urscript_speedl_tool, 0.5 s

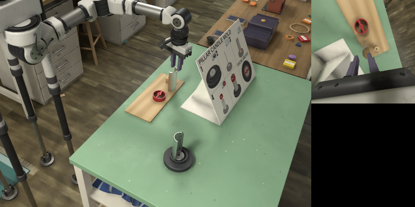R 115 787 1095, 0 100 0, -71 0 70, 26. Camera 935, 2 68 73, 100 -3 0

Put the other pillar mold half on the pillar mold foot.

speedl(in_tool([-0.005, 0.000, 0.054, 0.01, -0.01, -0.32]), a=5)
rq_move(195)
